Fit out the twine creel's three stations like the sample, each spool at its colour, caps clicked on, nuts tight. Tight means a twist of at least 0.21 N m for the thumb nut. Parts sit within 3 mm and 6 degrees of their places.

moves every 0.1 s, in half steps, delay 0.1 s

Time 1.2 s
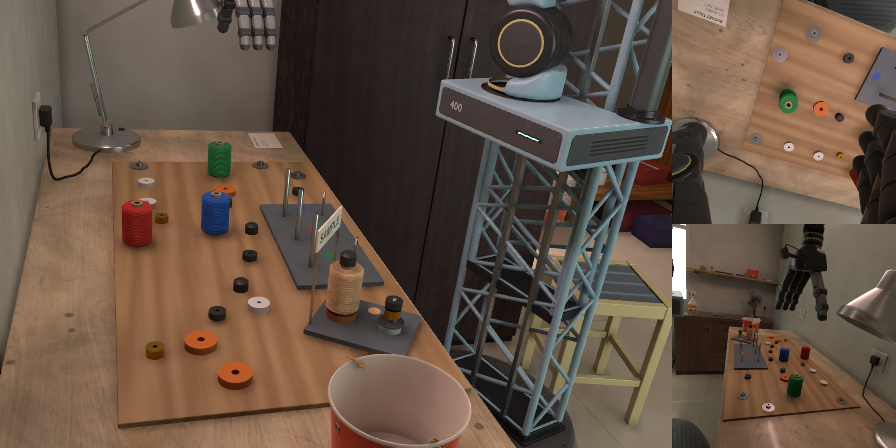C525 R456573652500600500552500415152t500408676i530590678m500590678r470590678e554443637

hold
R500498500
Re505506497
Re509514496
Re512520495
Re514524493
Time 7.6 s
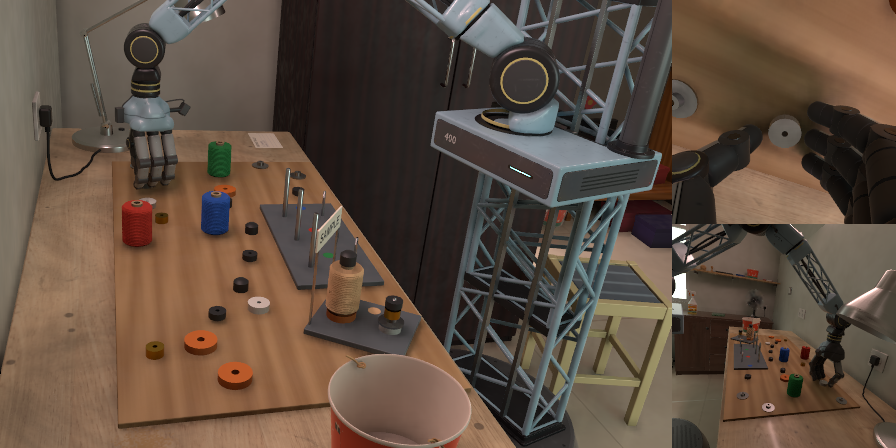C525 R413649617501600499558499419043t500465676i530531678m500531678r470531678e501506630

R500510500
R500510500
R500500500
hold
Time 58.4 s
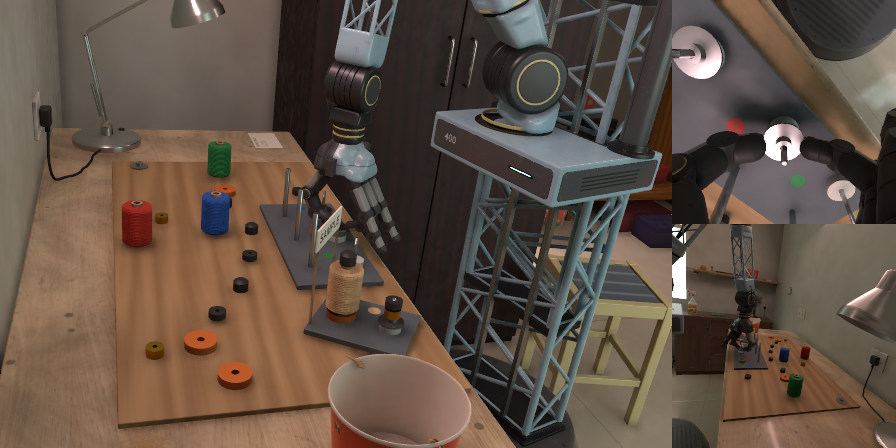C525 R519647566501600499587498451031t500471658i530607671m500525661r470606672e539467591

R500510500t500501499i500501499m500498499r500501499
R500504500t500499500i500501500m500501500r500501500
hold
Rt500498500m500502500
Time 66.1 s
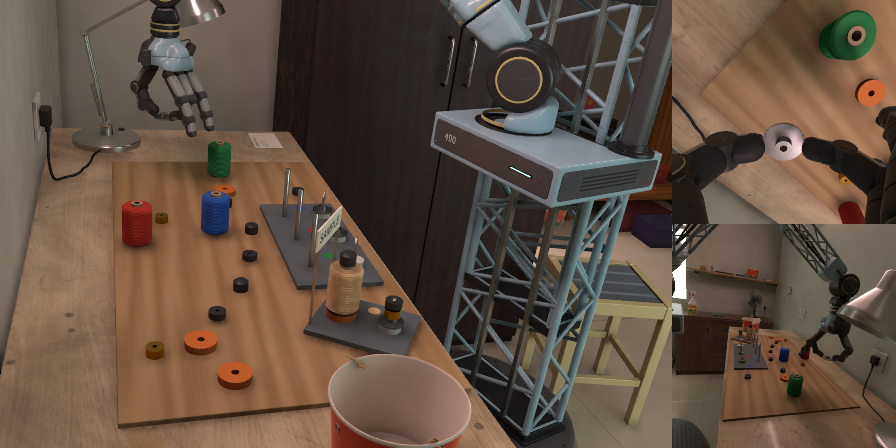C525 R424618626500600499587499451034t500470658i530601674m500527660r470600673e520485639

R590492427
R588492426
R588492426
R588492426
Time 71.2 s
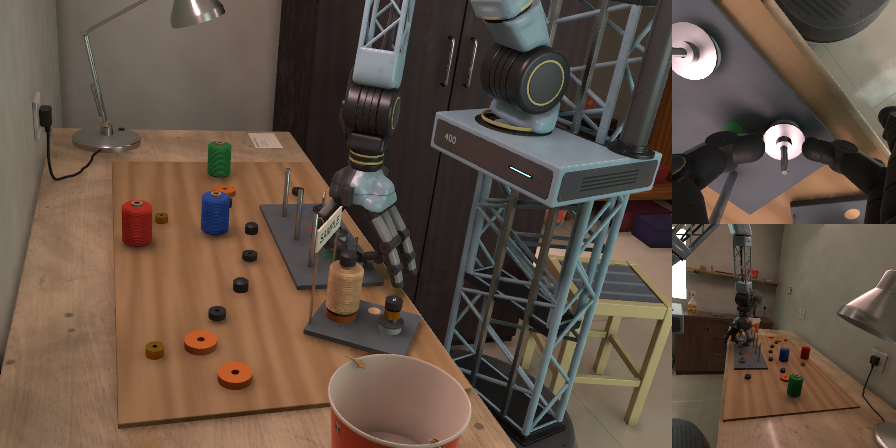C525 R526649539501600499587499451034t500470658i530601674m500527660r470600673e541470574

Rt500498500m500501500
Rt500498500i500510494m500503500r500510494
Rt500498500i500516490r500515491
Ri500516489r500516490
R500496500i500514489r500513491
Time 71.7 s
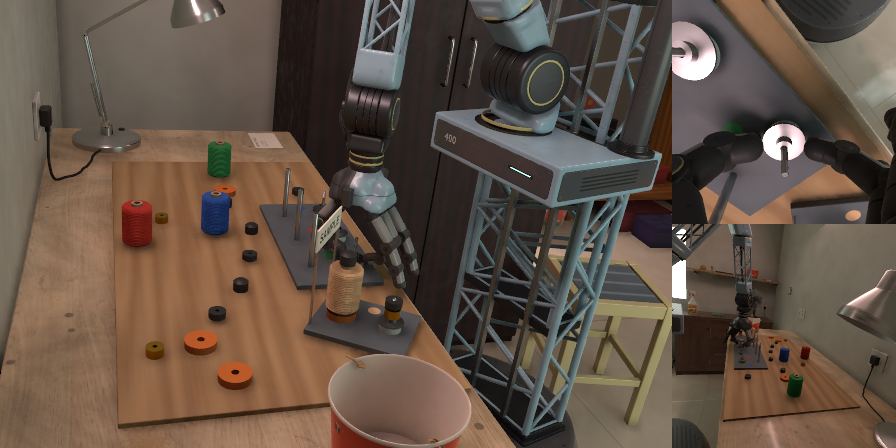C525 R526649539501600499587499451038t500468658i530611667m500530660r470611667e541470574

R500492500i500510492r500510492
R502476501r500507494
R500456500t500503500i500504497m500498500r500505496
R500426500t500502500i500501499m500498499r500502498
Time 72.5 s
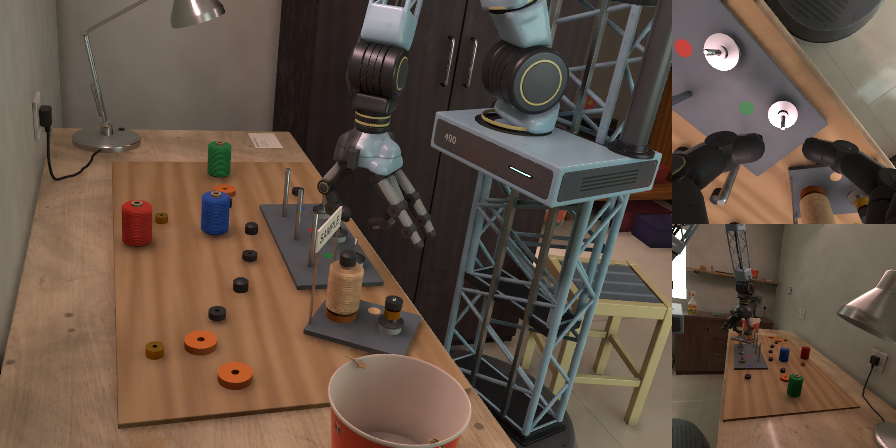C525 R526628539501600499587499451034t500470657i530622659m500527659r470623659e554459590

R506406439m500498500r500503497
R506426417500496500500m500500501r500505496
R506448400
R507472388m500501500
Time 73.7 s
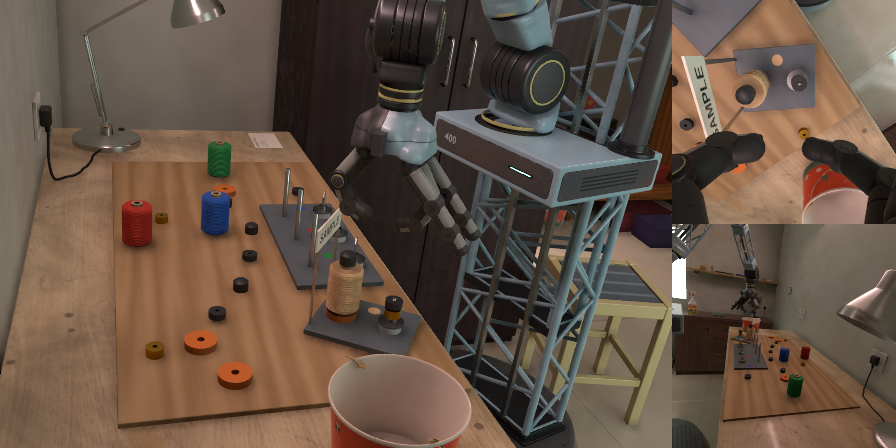C525 R530607476501600500590499456033t500470658i530624657m500527660r470625657e549469564

R506568415498496501500
R504588433
R505600450
R503606468498498501500
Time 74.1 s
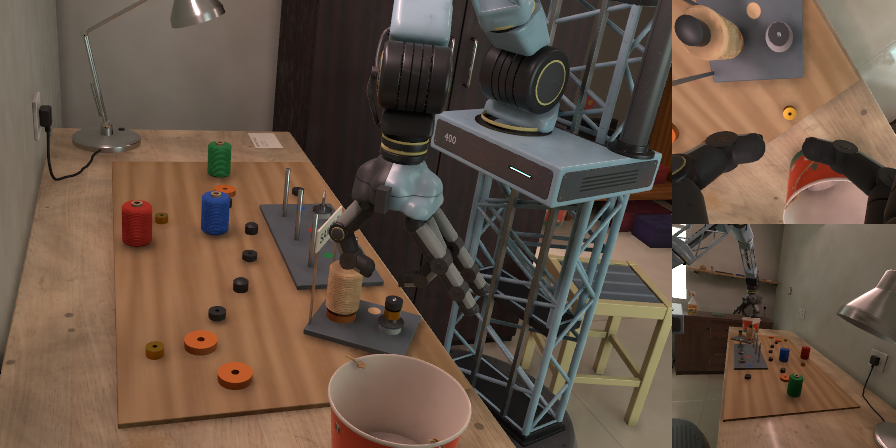C525 R531622460501600500591499458033t500470658i530624657m500527660r470625657e542482547

R499606479
R501592490
R499576496
R500552500
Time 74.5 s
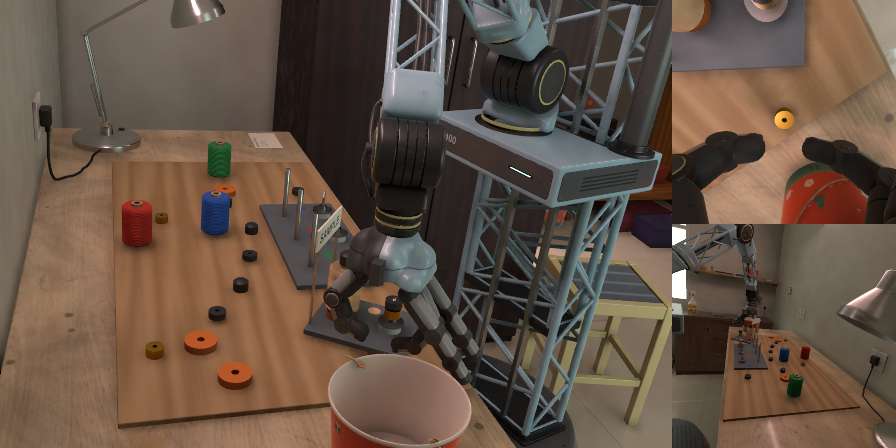C525 R531643455501600500591499459033t500470658i530624657m500527660r470625657e538493537

R499534502
R500516500500498500500
hold
hold
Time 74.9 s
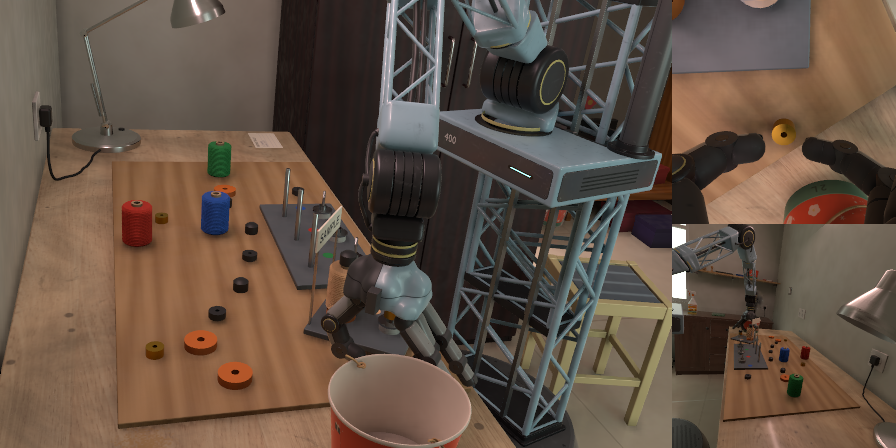C525 R531649455501600500591499459033t500470658i530624657m500527660r470625657e537496535

hold
R501508504
R501518504
R501524504
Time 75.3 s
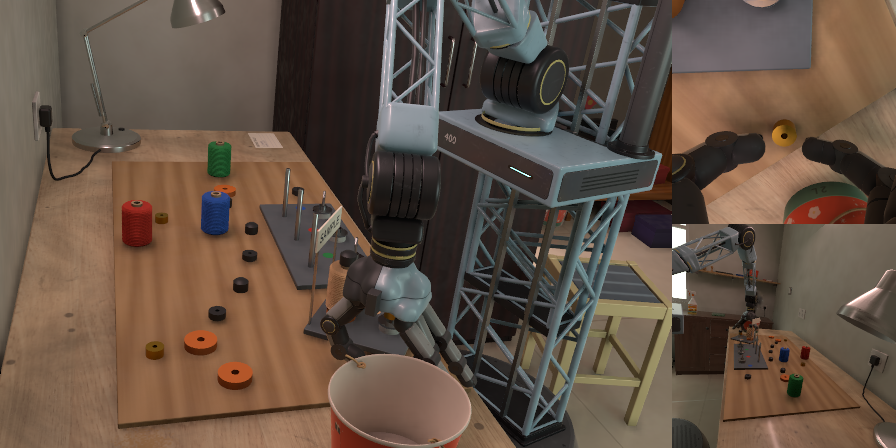C525 R531651455501600500591499459033t500470658i530624657m500527660r470625657e537497535

R501524502
R499520502
R500512500t500502500m500499500
R500506500t500505500m500495500
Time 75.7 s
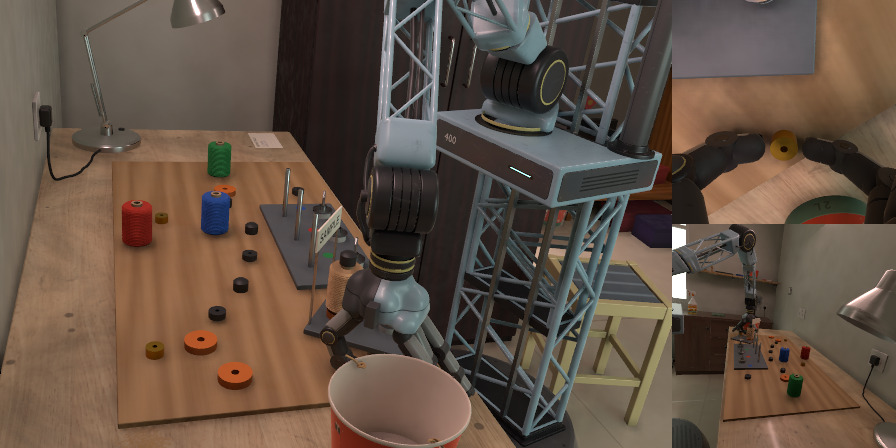C525 R532655456501600500591499459033t500470658i530624657m500527660r470625657e537499533

R500502500t500509500m500492500
Rt500499500m500499500
Rt500501500i500499501m500497499r500497502
Rt500502499i500494505m500496498r500493506
Ri500490508m500495498r500493506
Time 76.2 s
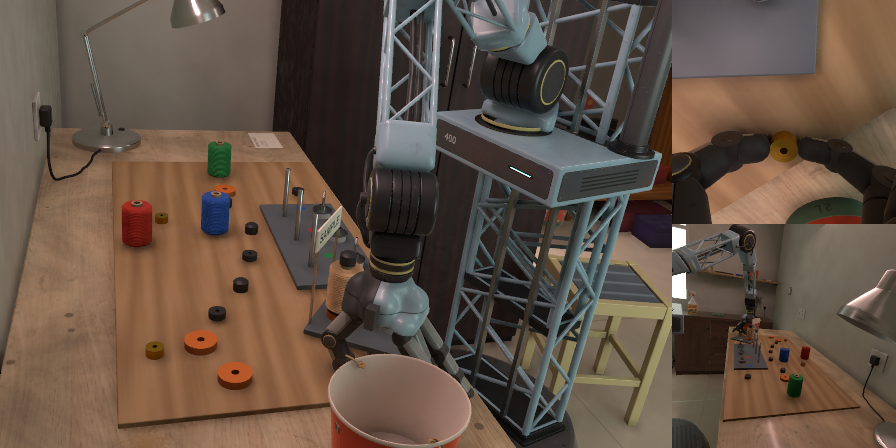C525 R532655456500600500591500459025t500474658i530624657m500523660r470624658e537499533

Rt500504499m500496499r500492506
Ri500492506m500496499r500492506
R500498500i500492505r500492506
R500484500t500503499i500492505m500495499r500492505
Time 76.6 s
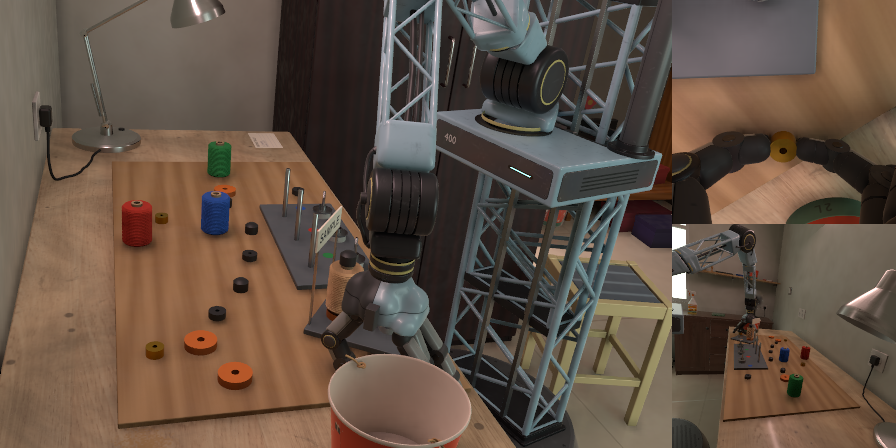C525 R532655456500600500591500459021t500476658i530614666m500520659r470614666e537499533

R500466500i500492505m500495498r500492505
R499434504t500504499i500492505r500492505
R498410508i500492505m500495498r500492505
R498394514500502500500i500493504r500493504
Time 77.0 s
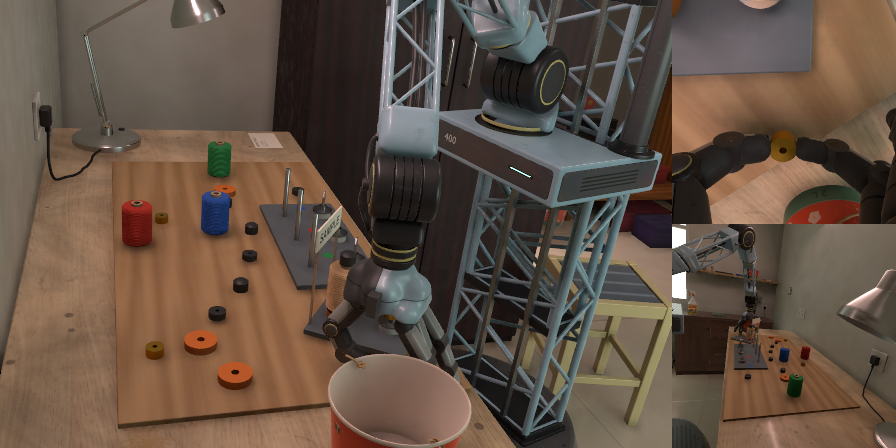C525 R531646456500600500591500459020t500477658i530604672m500520660r470604672e539492538

R498390522
R497392534
R493398548500502500500
R491412566i500498500r500498501
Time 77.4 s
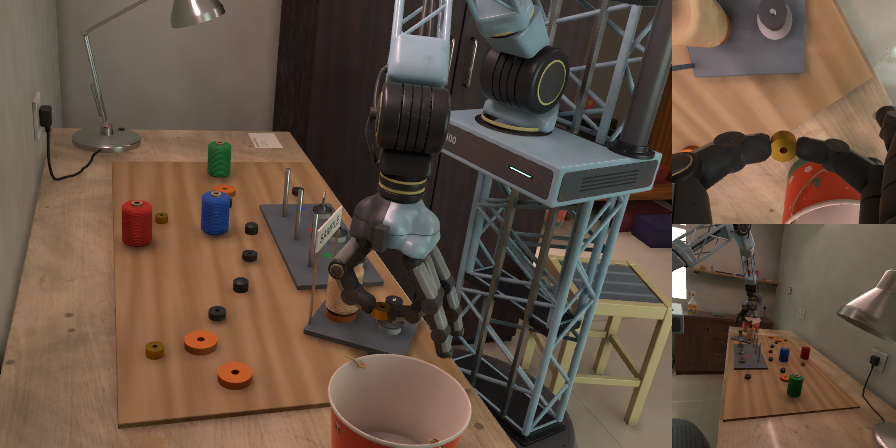C525 R531626460500600499591500459020t500477658i530599675m500520660r470599675e542482548

R488426582502502499500
R487448596502502499500i500498501
R484466605
R484480612501504498500
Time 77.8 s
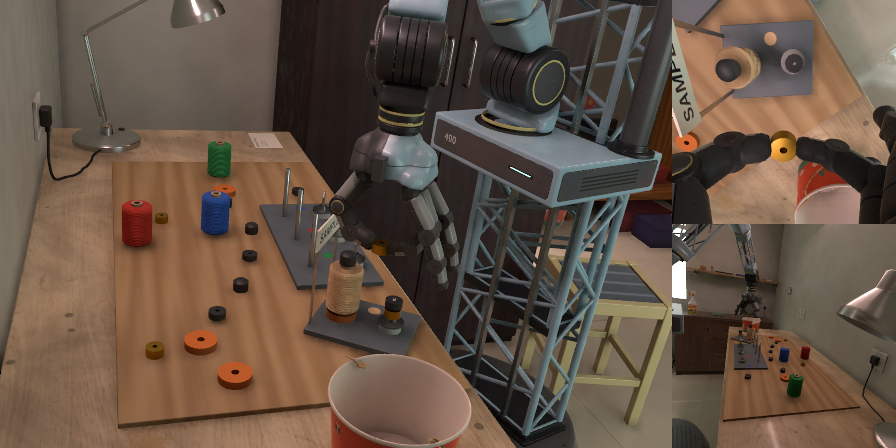C525 R529610476500600499590500457020t500477658i530596675m500520660r470597676e549469565

R484488614
R484492614502502501500
R484492614502502501500
R484490614
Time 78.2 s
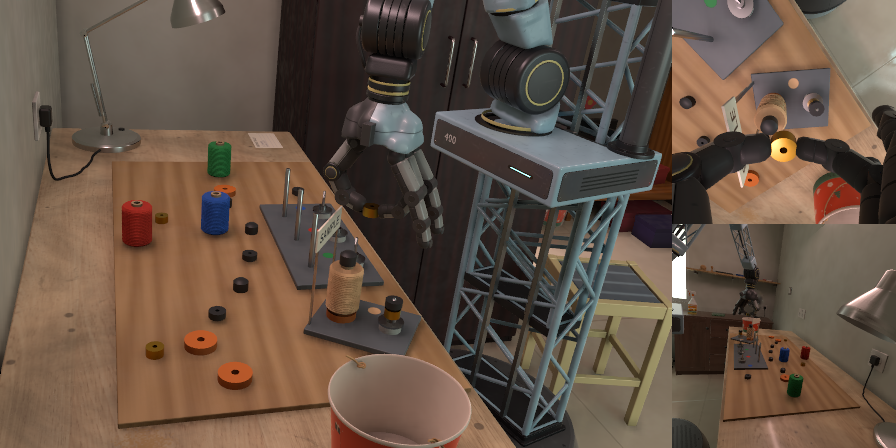C525 R526607502500600499590500456020t500477658i530596676m500520660r470597676e558458584

R484490614502502499500
R484490612502502499500
R484490612
R484492614502502501500
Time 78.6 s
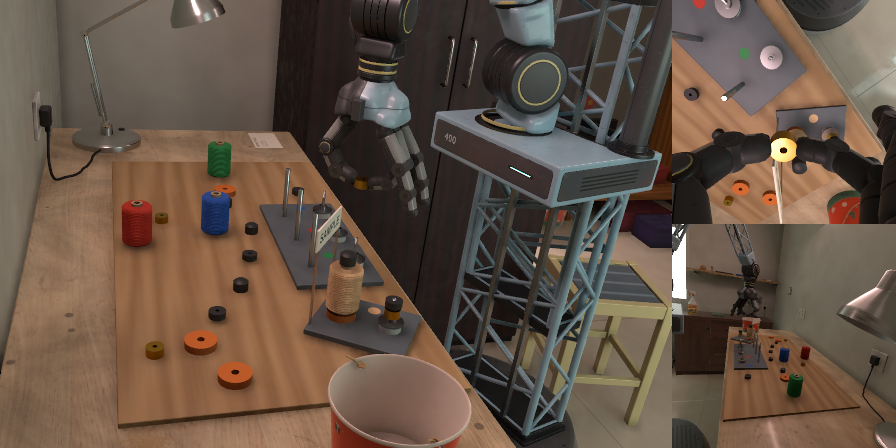C525 R524605523501600499589499455020t500477658i530596676m500520660r470597676e565454593

R484496614502504501500
R487508610
R486524606
R487550594502502501500
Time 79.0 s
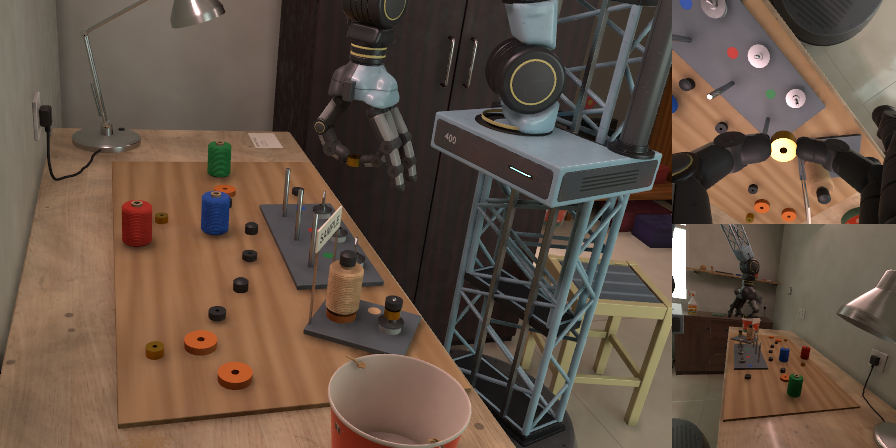C525 R521606549500600499588499453020t500477658i530596676m500520660r470597676e576450603

R489572580
R491590556
R494596536500502500500
R499588518
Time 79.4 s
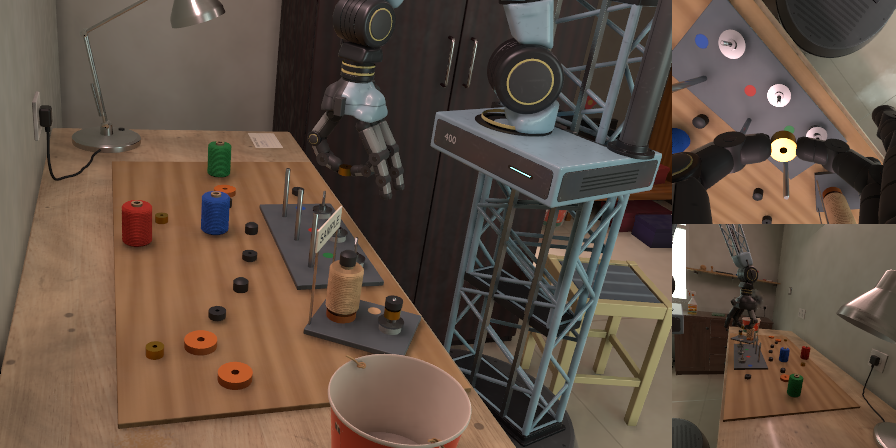C525 R519621564501600499588499452020t500477658i530596676m500520660r470597676e561454604

R500570508
R501550502
R500532500
R501516498
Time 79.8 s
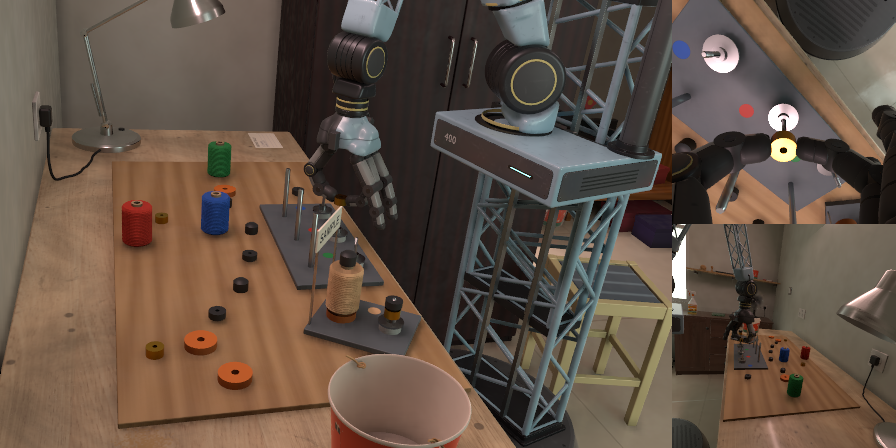C525 R519635566501600499587499451020t500477658i530596676m500520660r470597676e549460600

R501504498
hold
hold
hold
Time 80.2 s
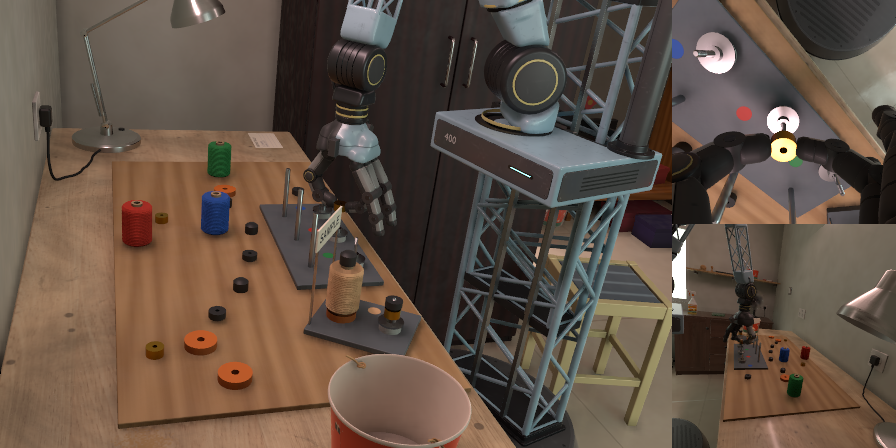C525 R519636566500600499587499451020t500477658i530596676m500520660r470597676e549460599

R500500500
R500504500
R500506500
R500510500
R500510500
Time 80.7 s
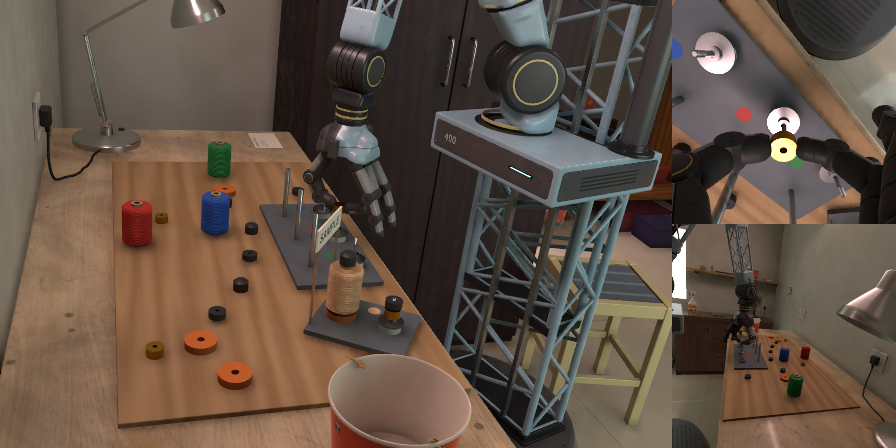C525 R519637566500600499587499451020t500477658i530596676m500520660r470597676e548461598

R500510500
R500508500
R502506501
hold
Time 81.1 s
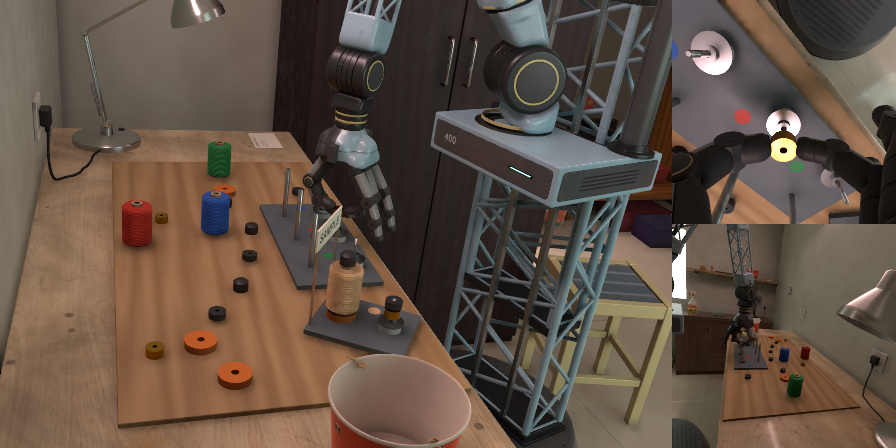C525 R519639566500600499587499451020t500477658i530596676m500520660r470597676e546462597

hold
hold
R500514500
R500528500
R498532499
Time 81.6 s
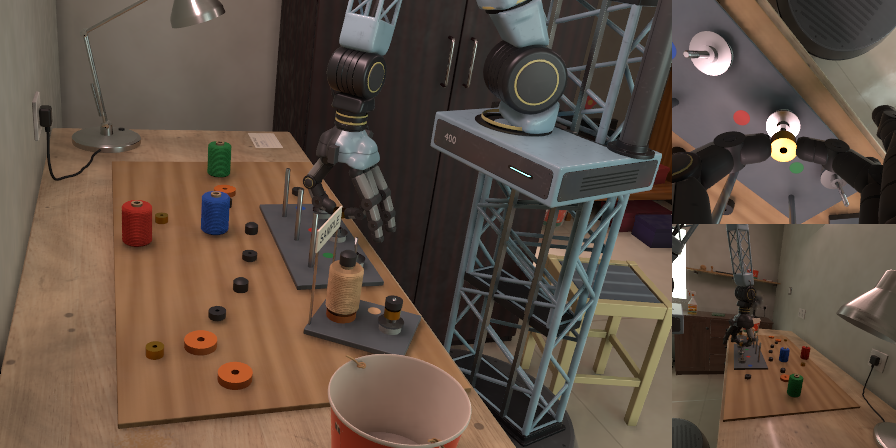C525 R519640566500600499587499451020t500477658i530596676m500520660r470597676e545462596

R500522500t500503499m500495498
R500512500t500501499m500498499
R500506500t500499500m500501500
hold
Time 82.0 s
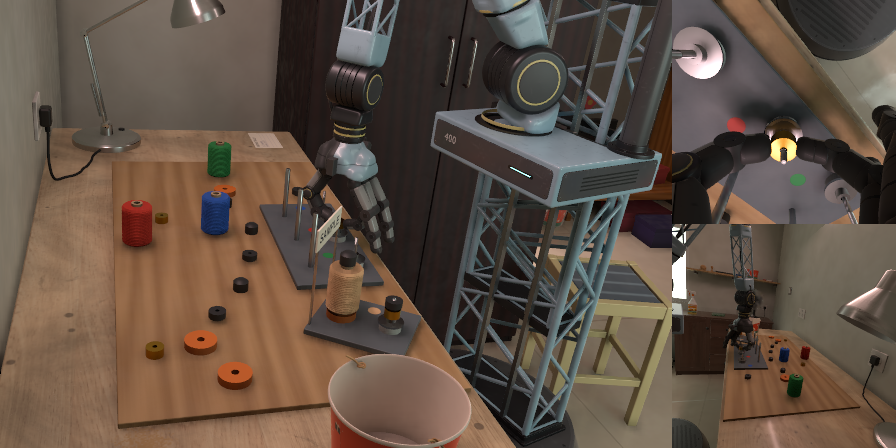C525 R519645566500600499587499451021t500477658i530596676m500520660r470597676e541465592

Rt500499500m500501500
Rt500499500m500501500
Rt500496500m500503500
hold
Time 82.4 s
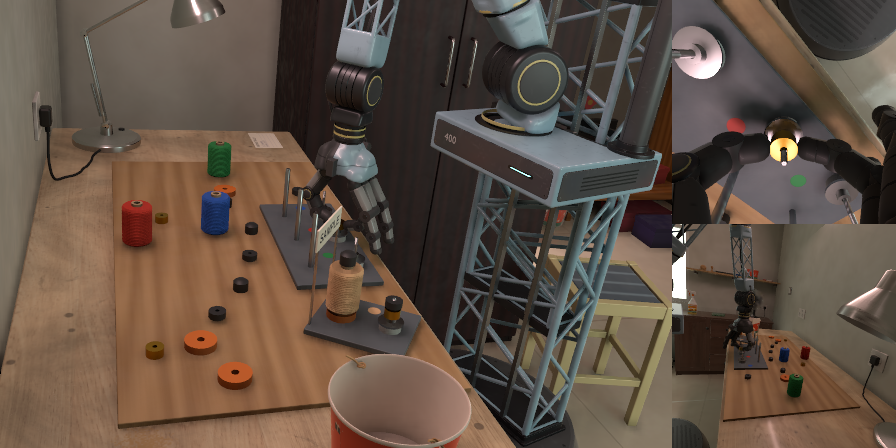C525 R519646566500600499587499451024t500475658i530596676m500522660r470597676e541465592

Ri500504498r500503498
Rt500499500i500516491r500515491
R500498500i500517490m500501500r500517490
R500492500i500516490r500518488
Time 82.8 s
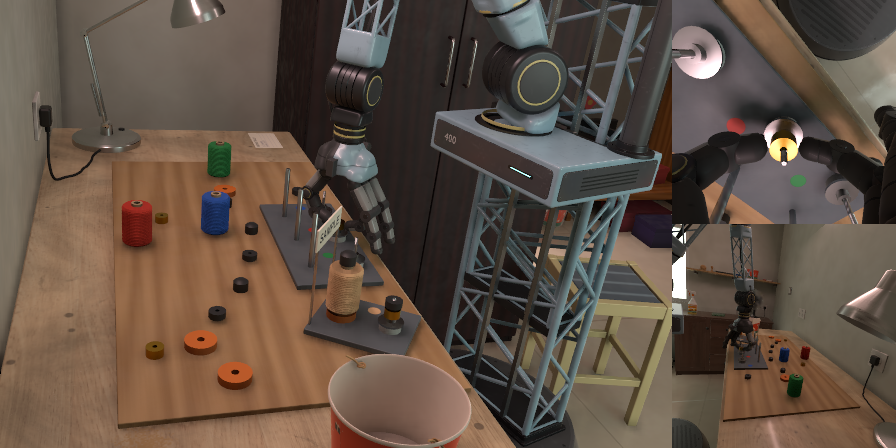C525 R519646566500600499587499451029t500472658i530604672m500524660r470605671e541465592

R500476500i500514490r500514489
R500456500t500499500i500512491m500502500r500510492
R500426500500502500500i500508493r500507494e570456540
R497404497i500504496e596448542
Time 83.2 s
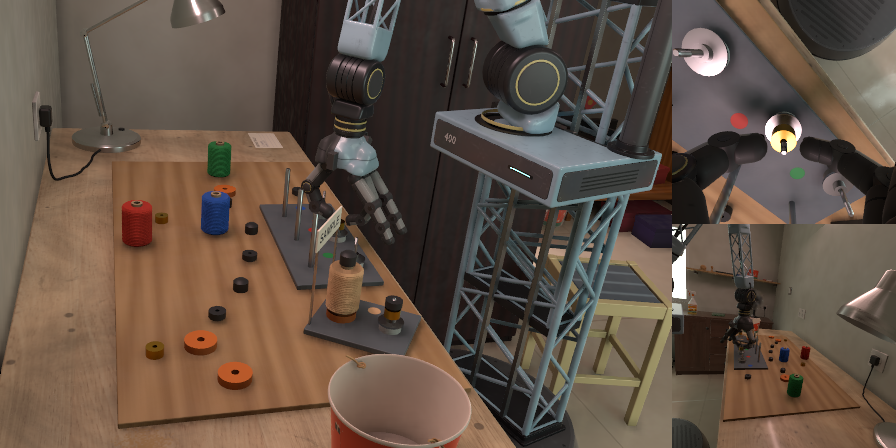C525 R519639566500600499587500451030t500472658i530622660m500526660r470622659e549460597

R492390485500508500500t500499500i500503497e603450540
R484392475501514498500i500505496r500501499e596462528
R472400457501520498500e574474510
R463414438501524498500i500504497
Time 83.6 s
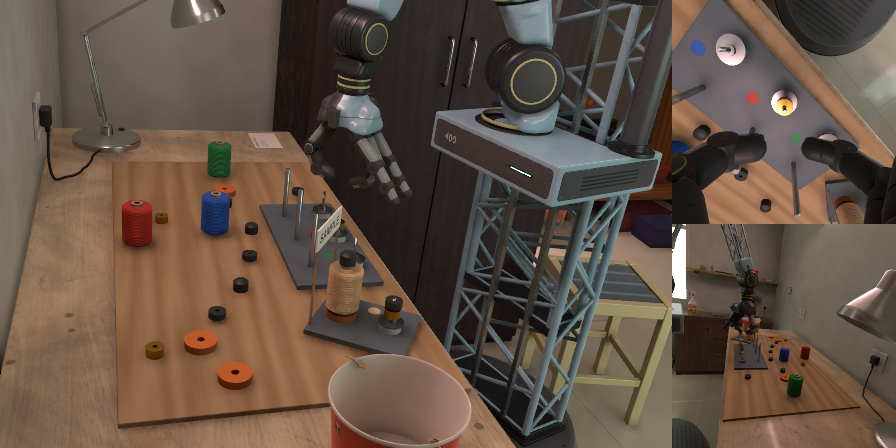C525 R517620563500600499585500447032t500472658i530622660m500527660r470624657e565453602

R453436421500526500500i500501499
R446460409500528500500
R440482401500528500500
R438494398498528499500
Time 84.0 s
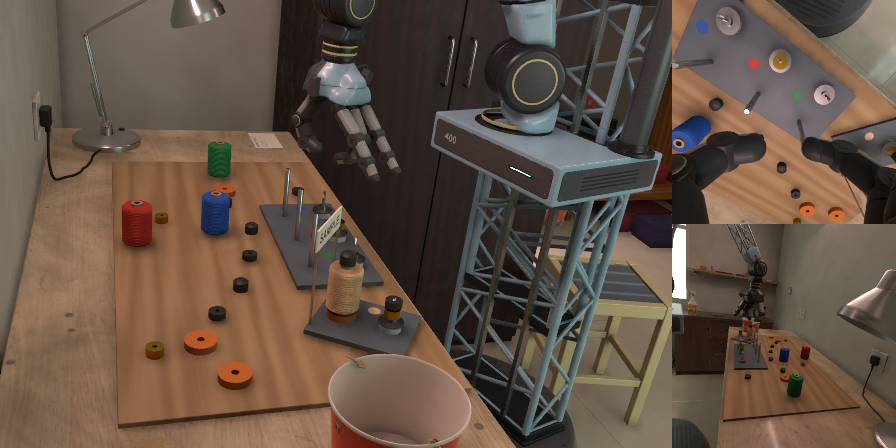C525 R508606548500600500574500432032t500471658i530624658m500527660r470624657e568452600

R438500400498526499500i500502498
R440502401500526500500
R440502401499528502500
R440502399498528501500
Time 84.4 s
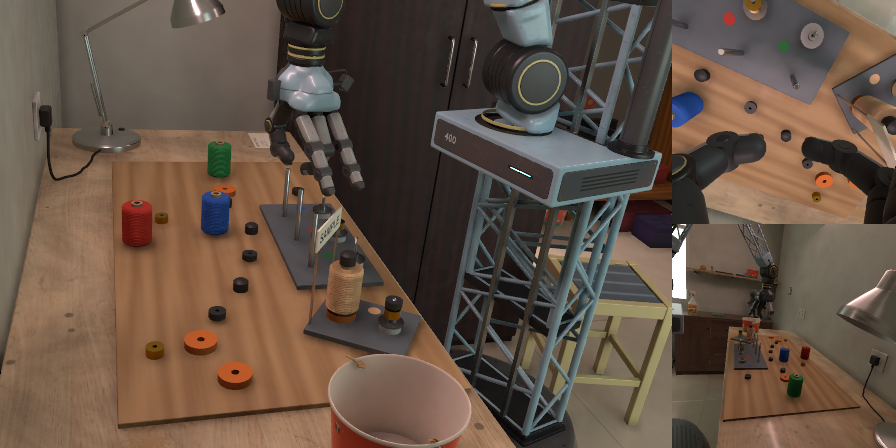C525 R495605528501600500559500419032t500471658i530623659m500527660r470624657e554459591

R440502401498526501500
R440502401499526502500
R440502401499528502500
R440502401498528501500
